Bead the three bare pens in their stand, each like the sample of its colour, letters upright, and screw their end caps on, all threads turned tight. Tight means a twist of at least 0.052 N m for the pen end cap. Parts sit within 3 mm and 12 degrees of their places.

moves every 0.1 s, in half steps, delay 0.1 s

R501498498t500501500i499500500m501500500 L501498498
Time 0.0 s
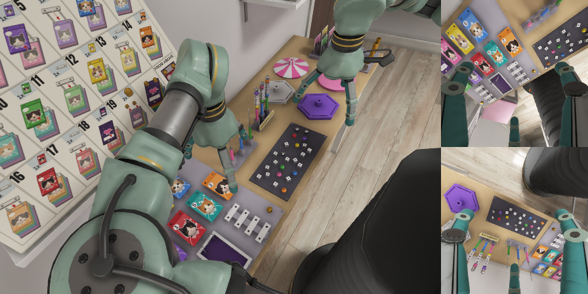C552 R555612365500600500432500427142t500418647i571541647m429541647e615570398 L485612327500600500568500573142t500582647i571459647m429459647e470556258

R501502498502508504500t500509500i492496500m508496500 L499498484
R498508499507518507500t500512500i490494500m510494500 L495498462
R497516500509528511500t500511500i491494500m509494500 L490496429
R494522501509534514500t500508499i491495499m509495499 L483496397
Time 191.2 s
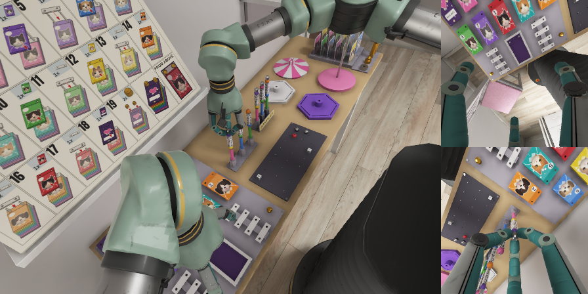C552 R488628363497600497417499555010t500488647i511506648m488507648e559558375 L476611276500600500561500579142t500582647i571459647m429459647e473558206

Rt500505497i493496495m508496495
R503498500498506499500m507496496
R503496500498544499500i494498497m506497497
R503496500497588497500t500504498
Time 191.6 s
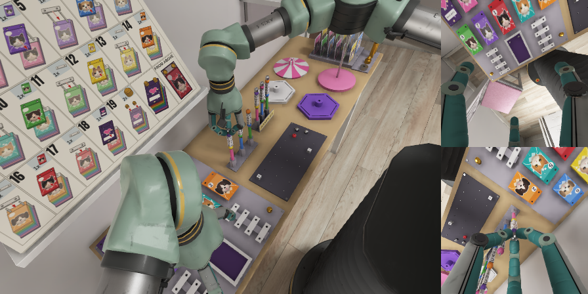C552 R488629363497600497417500557009t500488646i511505646m489507646e559558375 L476612276500600500561500579142t500582647i571459647m429459647e473558206

R503496500495624496500m506496497
R504496501495642496500e496516502
R504496501495650496500
R504496501495652496500
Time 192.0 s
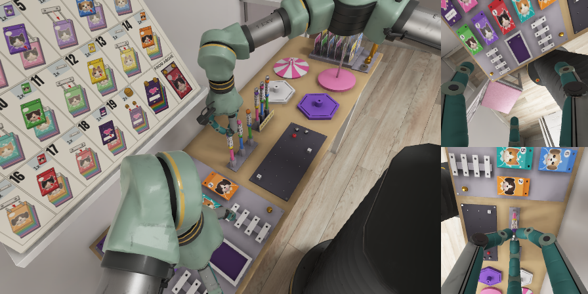C552 R487628363497600496466503594009t500488646i511505646m489507646e559559375 L476611276500600500561500579142t500582647i571459647m429459647e473558206

R504496501497652495500
R504496498497652495500
R504496498495652493500
R504496498495652496500
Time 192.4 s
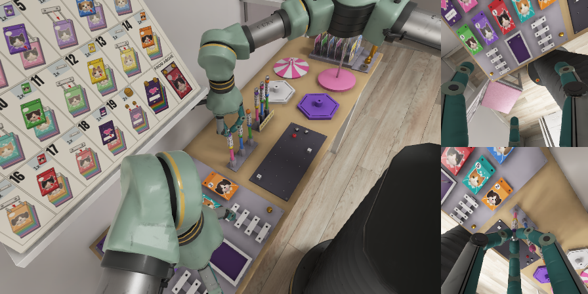C552 R487628363497600497535504593009t500488646i511505646m489507646e559560375 L476612276500600500561500579142t500582647i571459647m429459647e473558206

R504496501495652496500
R504496501495652496500
R504496501495652496500
R503496500495652493500
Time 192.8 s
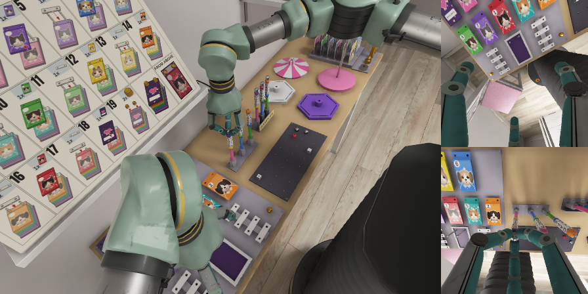C552 R488628363497600496596504529009t500488646i511505646m488507646e559561376 L476612276500600500561500579142t500582647i571459647m429459647e473558206

R504496498495652493500
R504496498494652495500
R504496498497652495500
R504496501497652495500e496522499
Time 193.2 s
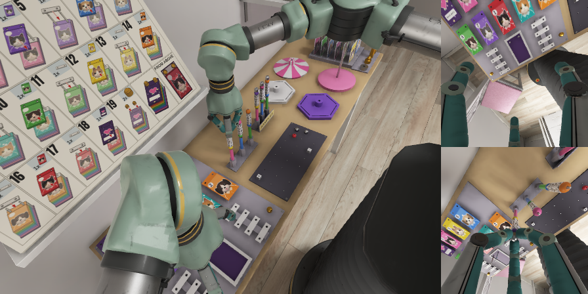C552 R487628363497600496592501460009t500488646i511505646m488507646e559563376 L476612276500600500561500579142t500582647i571459647m429459647e473558206

R503496500497652495500
R503498500495652496500
R504498501495654496500
R504496501495652496500
